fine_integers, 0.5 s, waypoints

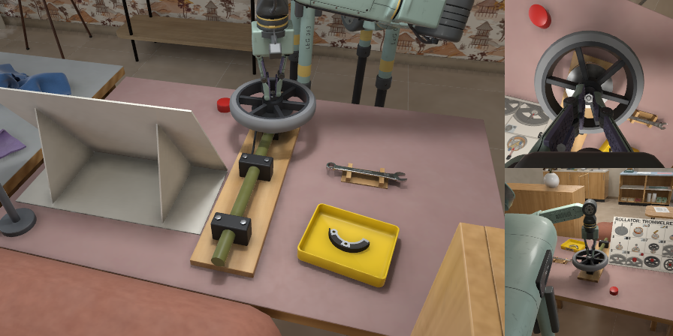R 558 -298 948, 0 0 -100, 4 100 0, 12. Base. Camera 1403 -389 1459, -75 4 -66, 7 100 -3
55835,-29768,94771,-551,-31386,-48,1182,0,0,0

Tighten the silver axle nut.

55747,-29911,94760,-16986,-26465,-25,0,-1,-4,1
